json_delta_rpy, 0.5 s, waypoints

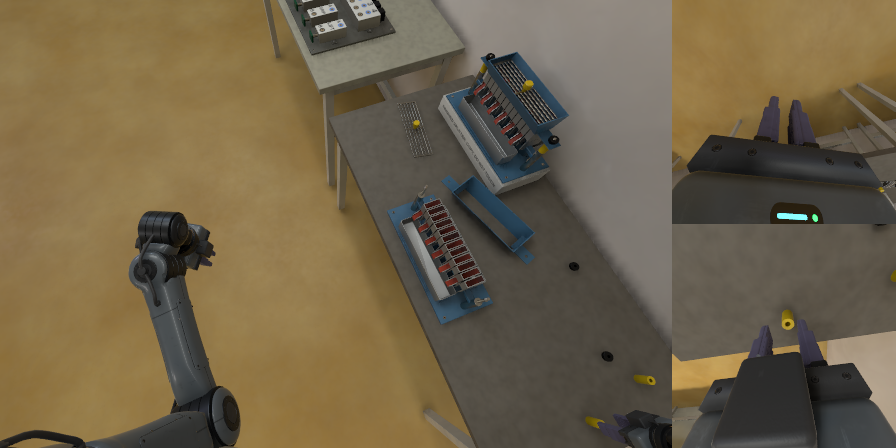R 138 -696 90, 0 1 -100, 50 -87 -1, 38. L 360 370 206, 0 0 -100, 100 0 0, 17. Base. Camera 215 9 966, 36 6 -93, 16 -99 0

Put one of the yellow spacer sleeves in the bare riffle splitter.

{"right": {"position": {"x": -8.2, "y": -10.1, "z": -25.8}, "rotation": {"roll": -0.3, "pitch": 0.1, "yaw": -0.1}}, "left": {"position": {"x": 0.2, "y": 0.4, "z": 0.1}, "rotation": {"roll": 0.1, "pitch": 0.0, "yaw": 0.0}}}
